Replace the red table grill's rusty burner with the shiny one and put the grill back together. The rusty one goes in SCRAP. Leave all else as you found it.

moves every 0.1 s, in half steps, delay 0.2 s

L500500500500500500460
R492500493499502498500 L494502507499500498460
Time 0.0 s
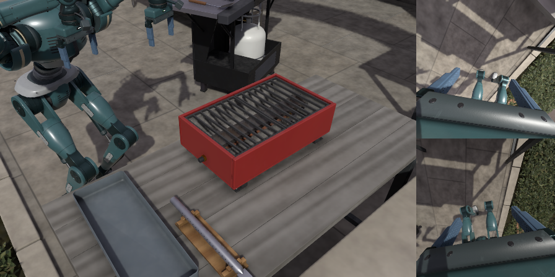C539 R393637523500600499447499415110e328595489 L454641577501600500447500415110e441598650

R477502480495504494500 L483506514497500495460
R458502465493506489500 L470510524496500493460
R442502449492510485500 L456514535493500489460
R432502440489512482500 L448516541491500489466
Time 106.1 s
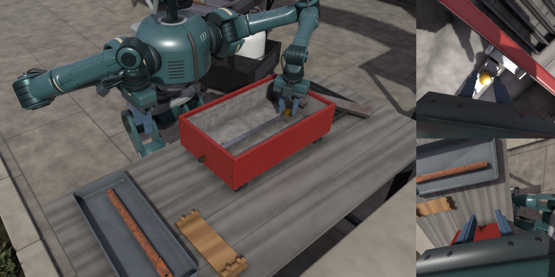C539 R455647442500600499439501579042e386621449 L568681510500600500596500470036e592615580

L500500500500392500500
L500500500500390500500e496484501
L500500500500390500500
L500498500500392500500
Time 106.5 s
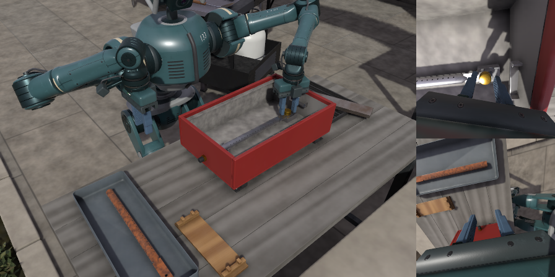C539 R455647442500600499439501579042e386621449 L568681510500600500591500540036e591614580

L500500500501392498500
L500500500501392498500e495486496
L500500500500390500500
L500500500500390500500
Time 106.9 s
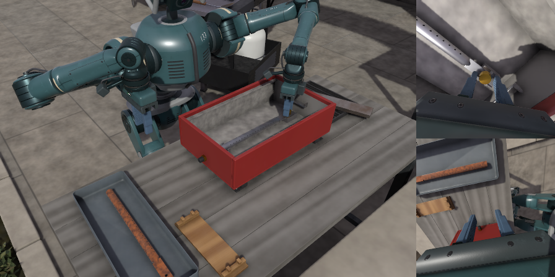C539 R455647442500600499439501579042e386621449 L568681510501600500523500597036e590610580

L500500500500390500500e494484498
L500500500500398500500
L500500500500436500500
L500500500
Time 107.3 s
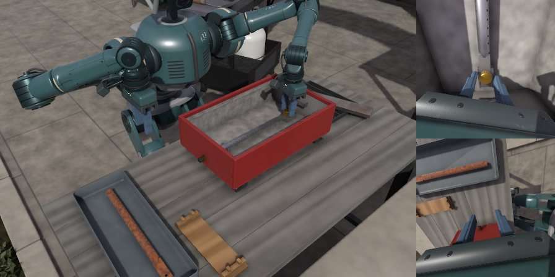C539 R455647442500600499439501579042e386620449 L568681510500600500445500584036e589607579

hold
L500500500500500500500
L500500500
L500500500500502500464
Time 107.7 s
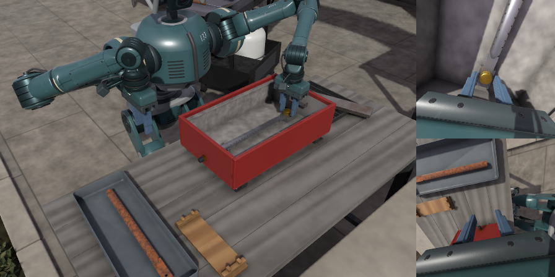C539 R455647442500600499439501579042e386620449 L568681510500600500430500572036e589607579

L500500500500514500500
L500500500500532500500
L500500500500564500500
L500500500500592500500e504508501
L500500500500606500500
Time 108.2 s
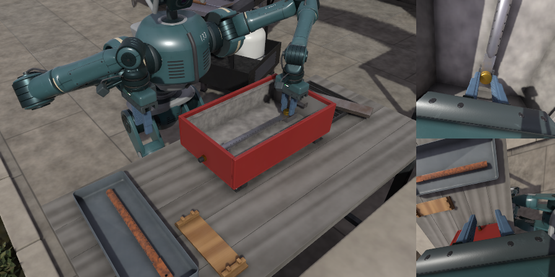C539 R455647442500600499439501579042e386620449 L568681510500600500451500587024e590608579

L500500500500610500500
L500500500500608500500
L499500502500610500500e503510503
L499500502499610502500
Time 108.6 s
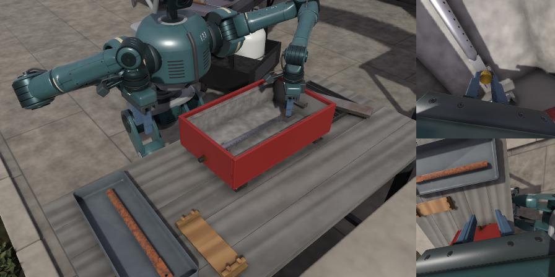C539 R455647442500600499439501579042e386620449 L568681510500600500519500598024e590610579

L499500502499610502500
L499500502500610500500e502508501
L499502502500608500500
L501502502500610500500
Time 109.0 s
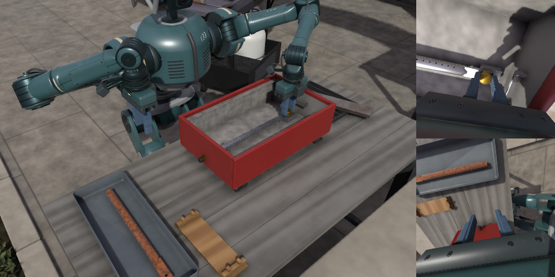C539 R455647442500600499439501579042e386620449 L568681509500600500585500553024e591613580

L501502502502610501500
L501502502502608501500e502506501
L501502502501608502500
L501502502501610502500
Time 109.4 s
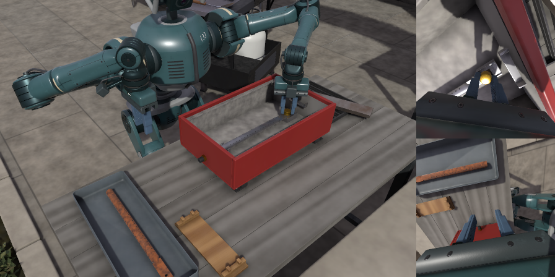C539 R455647442500600499439501579042e386621449 L568681509501600500597499474024e592616580

L501502502500610500500e501504502
L501502502500610500500
L501502502502610501500
L501502502500610500500
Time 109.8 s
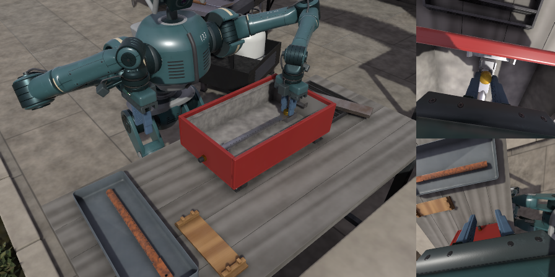C539 R455647442500600499439501579042e386621449 L568681509500600499547499412024e592617580

L502502501500610500500e502506501
L502502501502610501500
L502502501500610500500
L502502501500608500500
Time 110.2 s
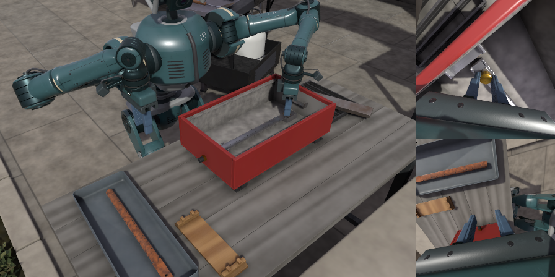C539 R455647442500600499439501579042e386620449 L568681510500600500468500405024e593619580

L502502501500608500500e500504500
L502502501500608500500
L502502501500604500500
L502502501500566500500
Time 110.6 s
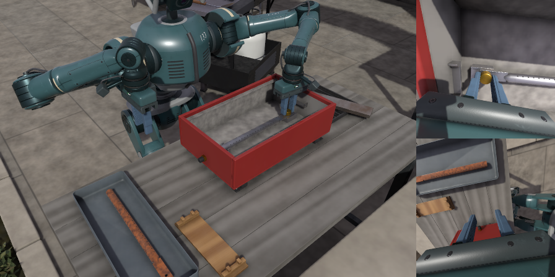C539 R455647442500600499439501579042e386621449 L568681510501600500409500458024e593621580

hold
hold
hold
L500502500502486501512
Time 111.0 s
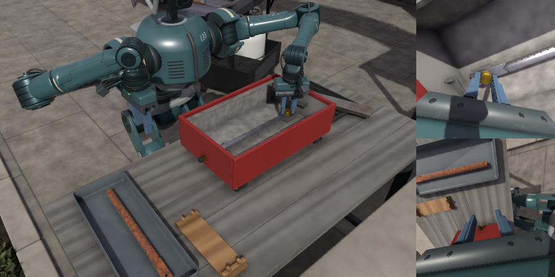C539 R455647442500600499439501579042e386621449 L568681510501600500400501497024e593622580

L500502500502468501500
L500502500500436500500e498490499
L500500500498406499500
L500498500500392500500
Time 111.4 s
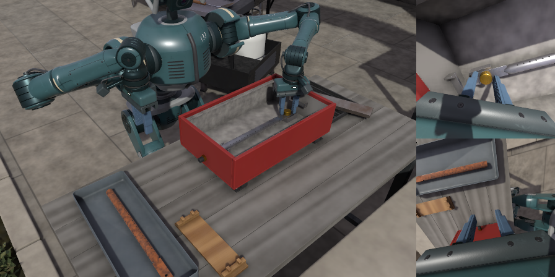C539 R455647442500600499439501579042e386621449 L568682510500600500404500471036e593621580

L500500500500390500500e498492499
L501500498500392500500
L500500500500390500500
L500500500500390500500e498488501
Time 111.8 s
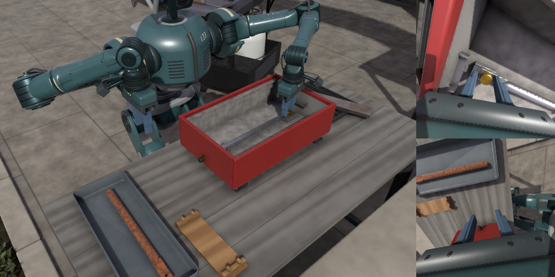C539 R455647442500600499439501579042e386620449 L568682510500600500454500411036e593620580

L500500500501390498500
L500498500501390498500
L500500500500392500500
L500500500500390500500e498490501
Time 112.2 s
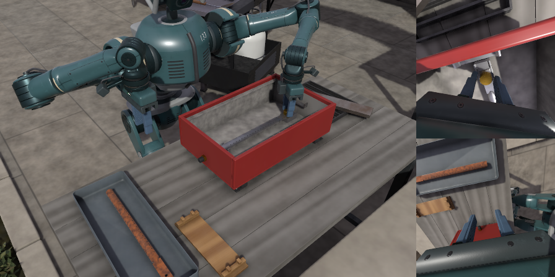C539 R455647442500600499439501579042e386620449 L568682510500600500525500403036e593618580

L500500500500390500500
L500500500501392498500
L500500500501390498500e497488497
L500500500500392500500
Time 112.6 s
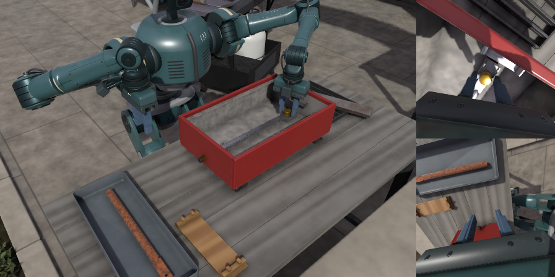C539 R455647442500600499439501579042e386621449 L568682510500600500588500452036e592616580

L500500500500390500500
L500500500500390500500e496488499
L500500500501390498500
L500500500501390498500
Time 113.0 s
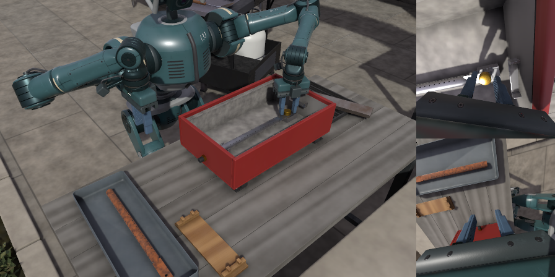C539 R455647442500600499439501579042e386620449 L568682510500600500591500541036e591614580

L500500500500390500500
L500498500500392500500e494486498
L500500500500390500500
L500500500501390498500
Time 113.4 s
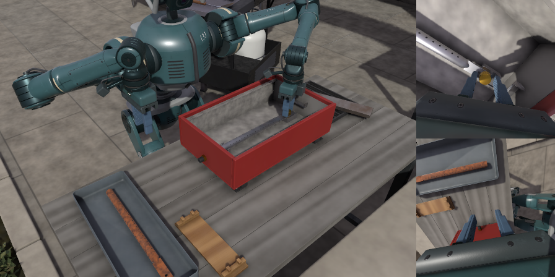C539 R455647442500600499439501579042e386621449 L568682510500600500533500594036e591612580

L500500500500390500500e494484498
L500500500500392500500
L500500500500398500500
L500500500500436500500
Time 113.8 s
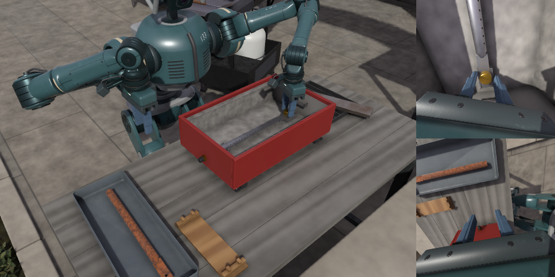C539 R455647442500600499439501579042e386621449 L568682510500600500462500593036e590609580

hold
L500500500
hold
L500500500500502500464
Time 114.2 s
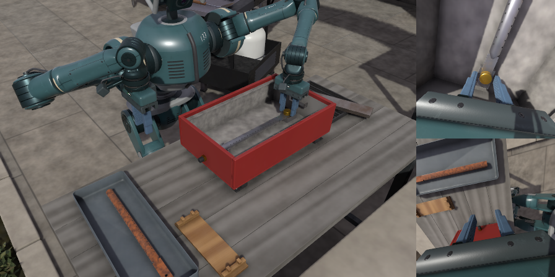C539 R455647442500600499439501579042e386620449 L568682510500600500430500572036e589608579

L500500500500512500500
L500500500500530500500
L500500500500564500500
L500500500500594500500e502506499
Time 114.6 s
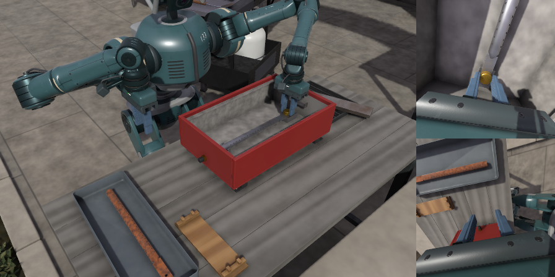C539 R455647442500600499439501579042e386620449 L568682510500600500435500576024e589608579

L500500500500606500500
L500500500500608500500
L500500500500610500500
L499500502500610500500e503510503
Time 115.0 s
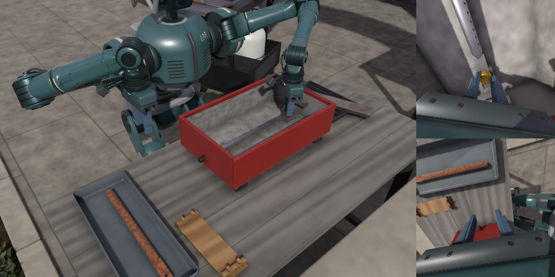C539 R455647442500600499439501579042e386620449 L568682510500600500509500600024e590611580

L499500502500610500500
L499502502500610500500
L499502502499610502500e503510503
L499502502501610502500
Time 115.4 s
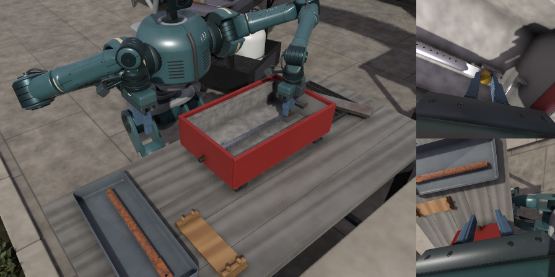C539 R455647442500600499439501579042e386621449 L568682509501600500572500570024e591613580

L501502502502608501500
L501502502500610500500
L501502502499610502500e501506502
L501502502502608501500
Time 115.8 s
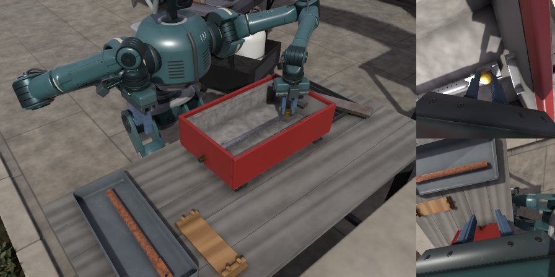C539 R455647442500600499439501579042e386620449 L568682509501600500599499484024e592616580

L501502502502610501500
L501502502500610500500
L501502502500610500500e501506502
L501502502500610500500
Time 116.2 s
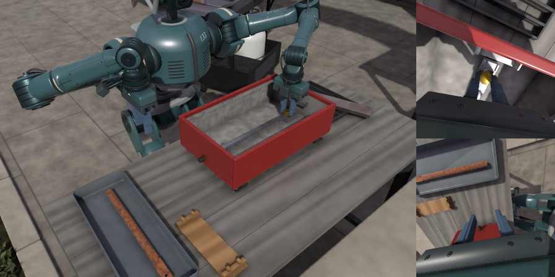C539 R455647442500600499439501579042e386621449 L568682509500600499556499417024e593618580

L503502503500608500500
L504502501500608500500
L502502501500610500500e501504498
L502502501500608500500
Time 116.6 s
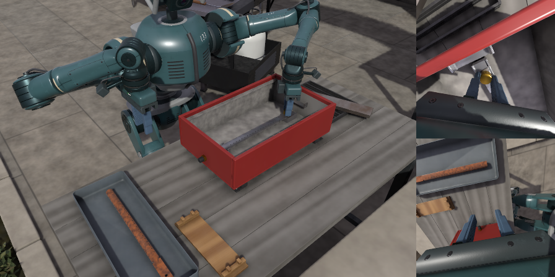C539 R455647442500600499439501579042e386621449 L568682510500600499488499401024e593619580

L502502501500610500500
L502502501500610500500e502506501
L502502501500608500500
L502502501500600500500
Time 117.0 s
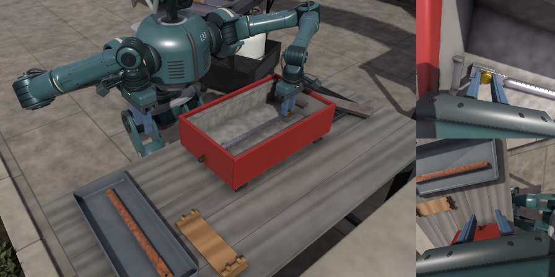C539 R455647442500600499439501579042e386620449 L568682510500600500413500450024e593621580

L502502501500564500500
L500502500500524500500
hold
hold
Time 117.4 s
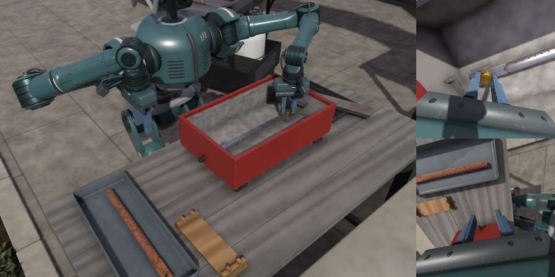C539 R455647442500600499439501579042e386620449 L568682510501600500400501496024e594622580

L500502500500486500512
L500502500500468500500e498492499
L500502500500436500500
L501500498500406500500
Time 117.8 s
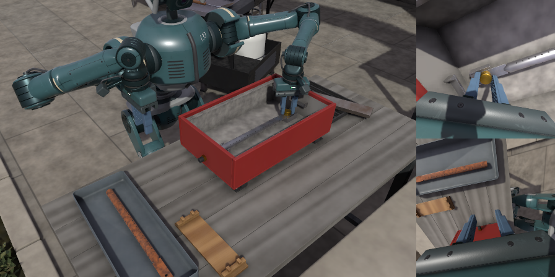C539 R455647442500600499439501579042e386621449 L568682510500600500401500486034e593621580

L500500500500392500500
L500500500500390500500e498492499
L500498500500390500500
L500498500500392500500e498488501
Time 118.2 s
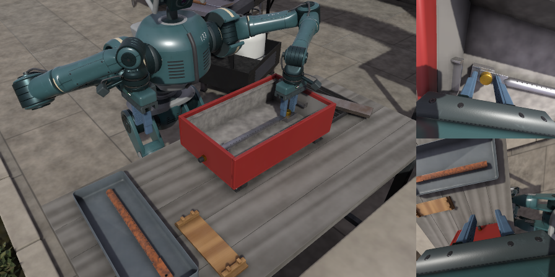C539 R455647442500600499439501579042e386620449 L568682510500600500438500422036e593620580

L500500500501392498500
L500500500501390498500
L500500500500390500500e498494499
L500500500500390500500
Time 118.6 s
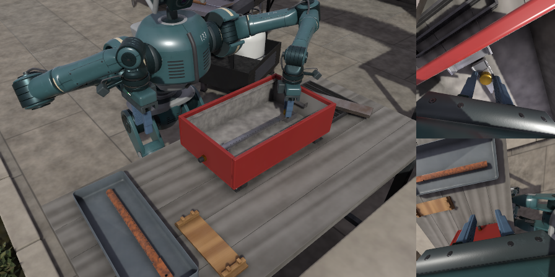C539 R455647442500600499439501579042e386620449 L568682510501600500504500400036e593619580

L500500500500392500500e498490501
L500500500500390500500
L500500500501390498500
L500500500501390498500e497488497
